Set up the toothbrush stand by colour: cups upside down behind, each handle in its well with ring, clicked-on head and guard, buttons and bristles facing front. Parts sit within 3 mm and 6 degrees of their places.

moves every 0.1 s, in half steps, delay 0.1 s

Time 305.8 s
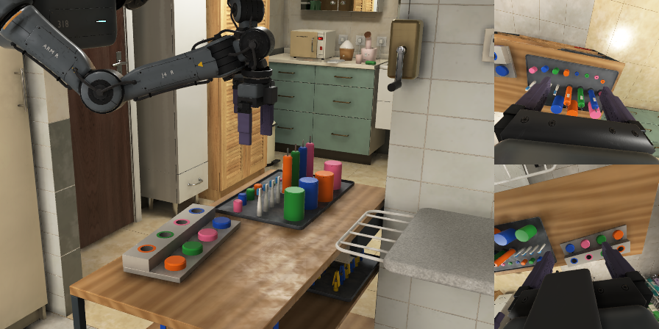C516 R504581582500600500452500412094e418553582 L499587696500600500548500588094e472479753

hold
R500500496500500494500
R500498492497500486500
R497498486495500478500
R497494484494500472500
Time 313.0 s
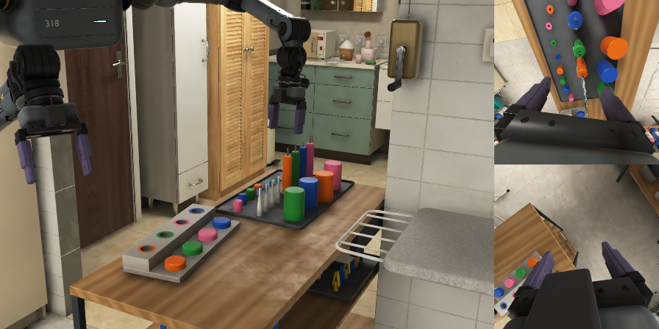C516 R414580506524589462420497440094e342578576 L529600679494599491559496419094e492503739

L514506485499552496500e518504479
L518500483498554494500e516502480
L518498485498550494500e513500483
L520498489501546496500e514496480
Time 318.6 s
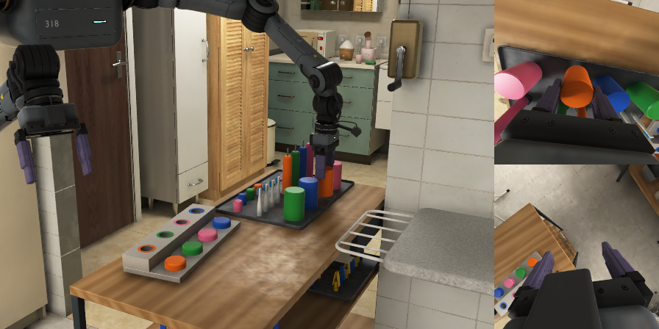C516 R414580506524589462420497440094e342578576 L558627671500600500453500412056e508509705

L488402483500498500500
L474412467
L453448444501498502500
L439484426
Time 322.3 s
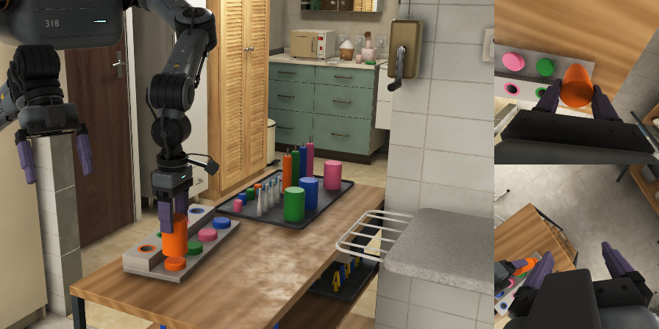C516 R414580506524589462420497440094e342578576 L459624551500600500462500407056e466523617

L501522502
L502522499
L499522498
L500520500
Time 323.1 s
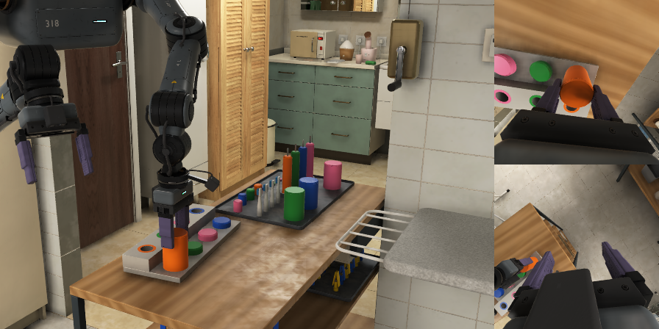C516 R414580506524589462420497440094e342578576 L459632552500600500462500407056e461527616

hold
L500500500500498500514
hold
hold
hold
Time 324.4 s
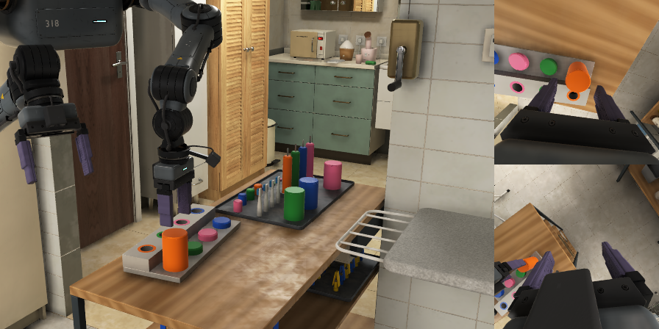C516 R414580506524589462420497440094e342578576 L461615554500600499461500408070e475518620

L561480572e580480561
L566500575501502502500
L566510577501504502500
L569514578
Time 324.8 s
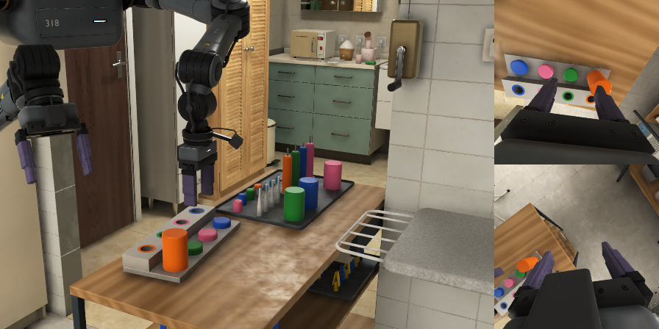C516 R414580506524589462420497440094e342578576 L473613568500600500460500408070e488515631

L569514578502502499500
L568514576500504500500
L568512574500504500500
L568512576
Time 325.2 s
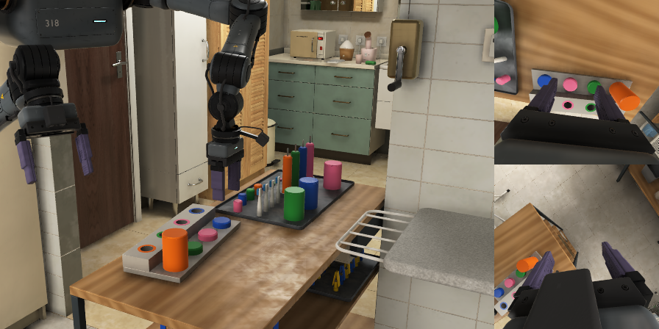C516 R414580506524589463420497440094e342578576 L489616585500600500458500409070e499515648

L568512576500502500500
L569514578500504500500e526490571
L569514578e522488564
L568512574500502500500
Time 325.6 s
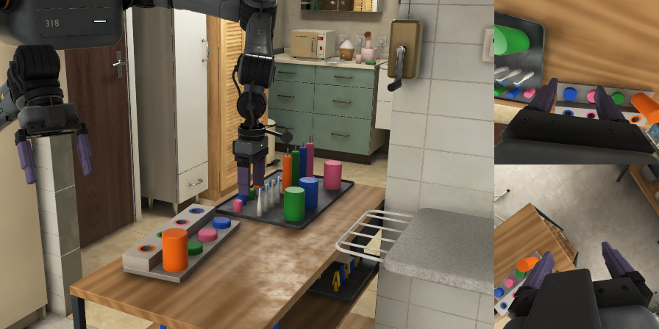C516 R414580506524589463420497440094e342578576 L505619604500600500456500410070e507513667

L568512576500502500500
L568512576500502500500
L569512578500504500500
L568512576
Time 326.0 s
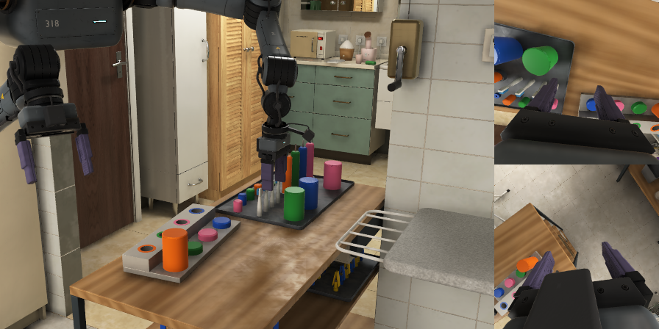C516 R414580506524589463420497440094e342578576 L521622621500600500454500411070e509512681

L559514567500502500500
L545516552
L531518534
L517518519
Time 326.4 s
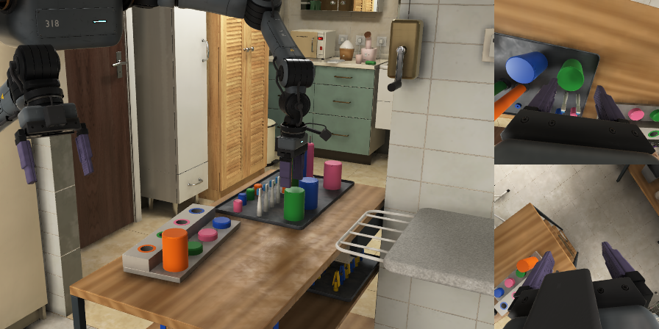C516 R414580506524589462420497440094e342578576 L530624632500600500453500412070e510512688

L507512508
hold
hold
L501516497
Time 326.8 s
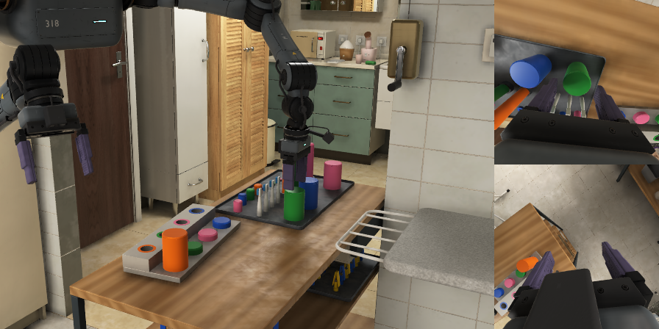C516 R414580506524589462420497440094e342578576 L532627634500600500453500412070e509513689

L501532497
L497536499
L499530498e497510484
L500522500
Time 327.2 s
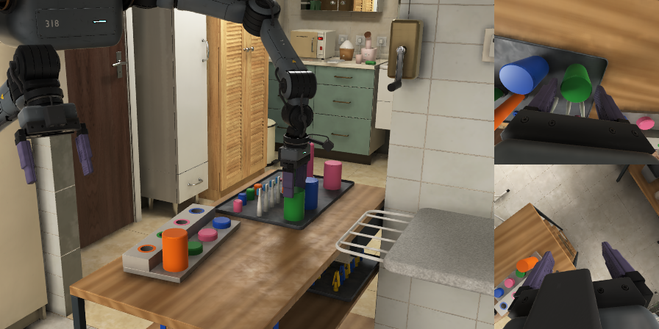C516 R414580506524589462420497440094e342578576 L532633633500600500453500412070e509516685

L500514500
L498506501500502500500
L500502500
hold
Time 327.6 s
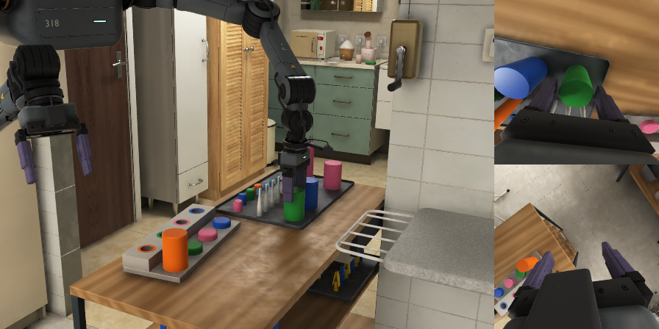C516 R414580506524589462420497440094e342578576 L532635633500600500452500412070e508517684

hold
L500498500500500500483
hold
hold
hold
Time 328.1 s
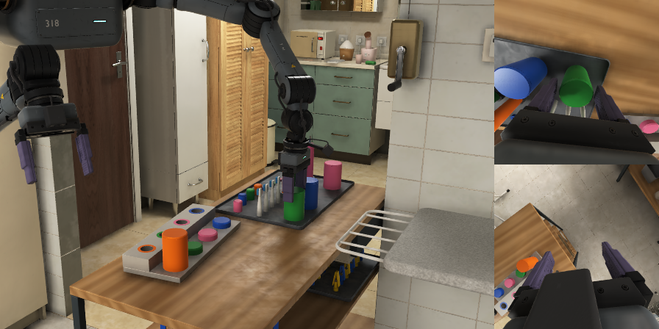C516 R414580506524589462420497440094e342578576 L532635633500600500452500412070e508517684

hold
hold
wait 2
L494478496500498500500
L485458486
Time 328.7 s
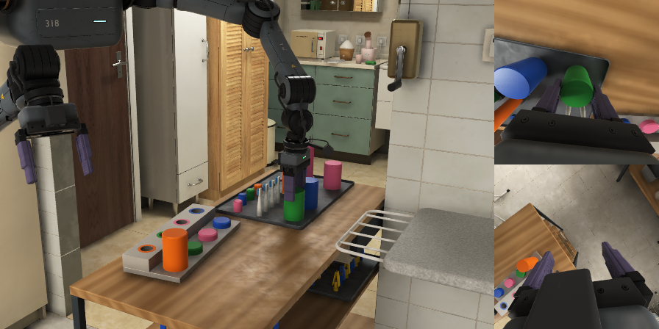C516 R414580506524589462420497440094e342578576 L531633633500600500452500412056e509516685

L462458462500496500500
L437470439
L425478428502496499500
L424480427
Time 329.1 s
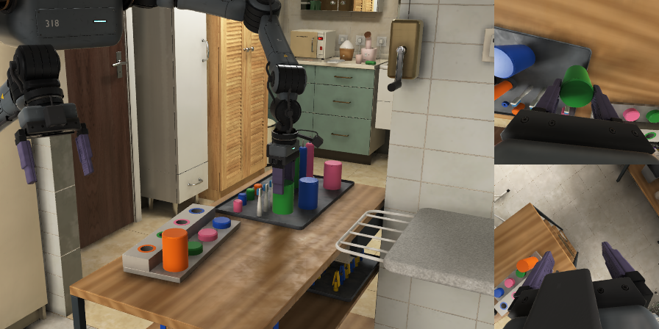C516 R414580506524589462420497440094e342578576 L520626622500600500455500411056e509514681

L424484427500496500500
L425486428e491502442
L425486428501496502500e488502439
L424486427e483504432
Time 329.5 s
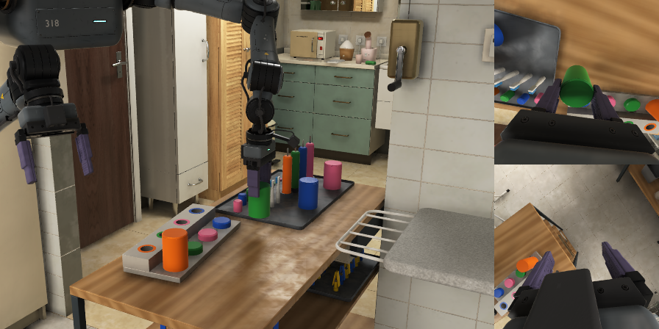C516 R414580506524589462420497440094e342578576 L503623606500600500457500410056e507515668

L422488427500496500500
L422488427500496500500
L425490428500496500500
L425492428498496501500
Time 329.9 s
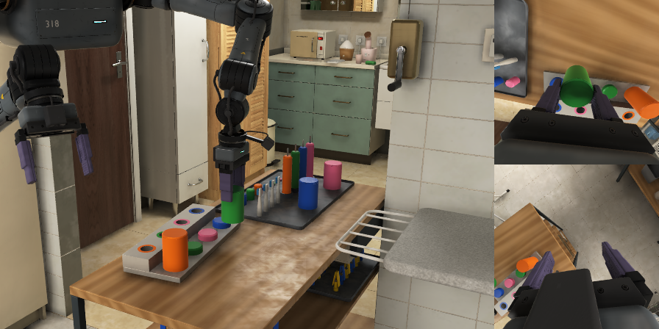C516 R414580506524589462420497440094e342578576 L488620592500600500460500408056e503517657

L425496428
L427500430500498500500
L438504443500496500500
L454508459
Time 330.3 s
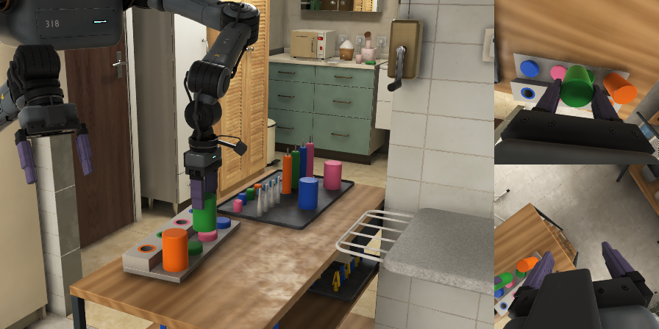C516 R414580506524589462420497440094e342578576 L470620575500600500462500407056e492520638

L475512475
L487514487
L497510497
hold
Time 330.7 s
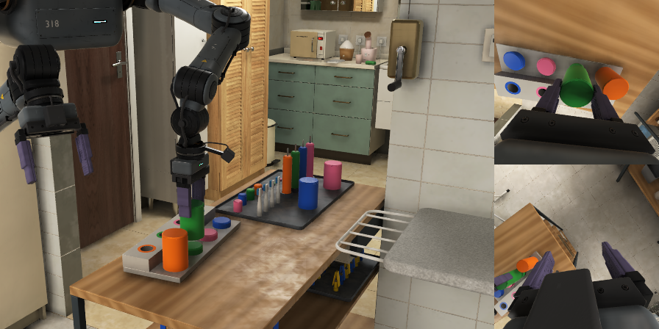C516 R414580506524589462420497440094e342578576 L467623572500600500463500407056e488522634

hold
L500500500
L500502500
L500510500
L500520500
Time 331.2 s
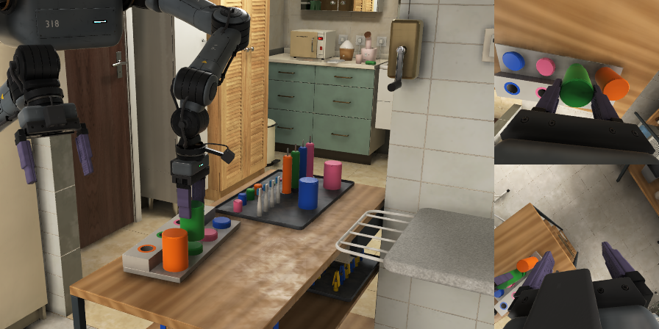C516 R414580506524589462420497440094e342578576 L467623571500600500463500407056e488523634

L500522500
L499520498
L500522500
L500524500
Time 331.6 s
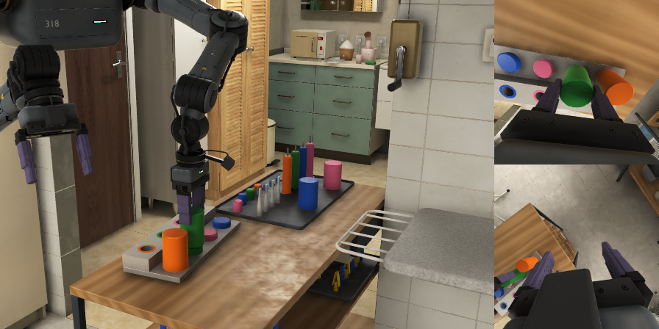C516 R414580506524589462420497440094e342578576 L467628571500600500463500407056e486525634

L500520500
L500516500
L500510500
hold
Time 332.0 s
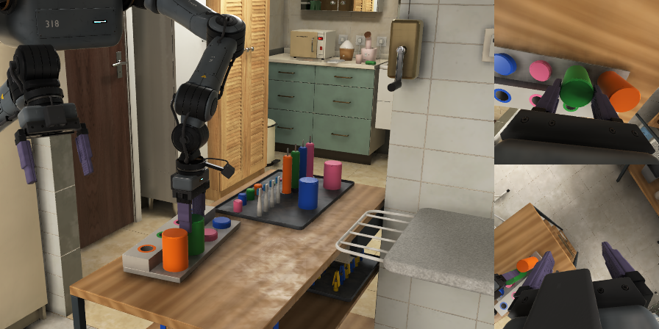C516 R414580506524589462420497440094e342578576 L467632571500600500463500407056e485527633

hold
hold
L500500500500500500513
hold
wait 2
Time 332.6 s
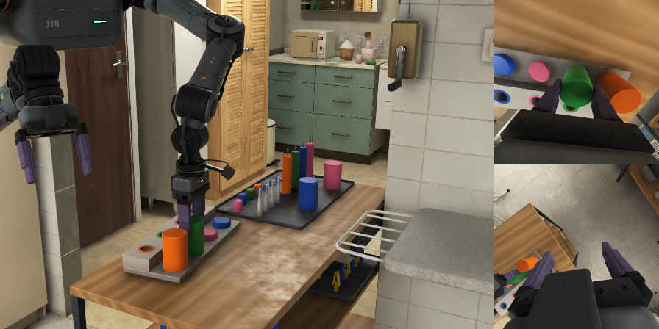C516 R414580506524589462420497440094e342578576 L467632571500600500463500407068e484527633

hold
hold
L501486502e506486498
L501458502
L506430506
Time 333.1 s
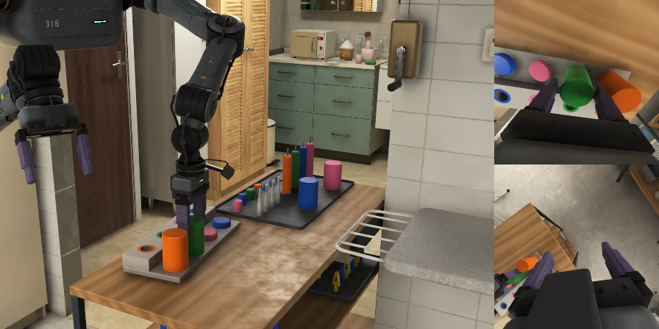C516 R414580506524589462420497440094e342578576 L467630572500600500463500407069e486524633

L514412516500502500500
L529412535
L543426553502502499500
L556452570e552448565
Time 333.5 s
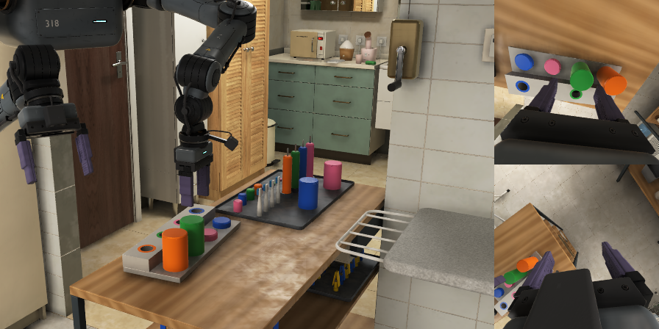C516 R414580506524589462420497440094e342578576 L471612577500600499462500408069e496514642

L561478581501502502500e550452574
L564496584501502502500
L565508586
L566512583500502500500
